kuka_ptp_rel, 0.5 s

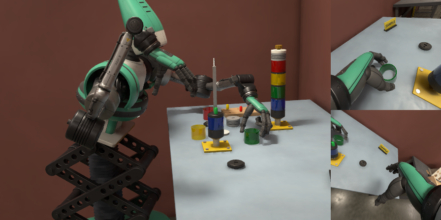R joints 27 75 53 124 91 -115 24, 379 -400 280, 0 0 -100, 100 0 0, 96, tips 15 -12 123, 21 106 124, 4 106 125, -13 107 122, -28 104 102. L joints 81 28 -59 94 70 -62 34, 595 -49 42, -23 -41 -88, -87 49 0, 71, tips 15 -3 125, 24 -89 126, 6 -88 126, -10 -40 66, -22 -39 59. Torso joints 92. Base. Camera 653 -1645 580, -23 94 -27, 97 22 -6

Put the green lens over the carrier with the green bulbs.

L: PTP_REL {A1 -0.24, A2 -0.01, A3 -0.08, A4 -0.08, A5 -0.14, A6 0.23, A7 -0.12}
L: GRIP(58.0)
L: SET_thumb({thumb_x 0.0, thumb_y -4.0, thumb_z 0.0})
L: SET_index({index_x -0.1, index_y 6.8, index_z 0.0})
L: SET_middle({middle_x -0.1, middle_y 7.8, middle_z 0.0})
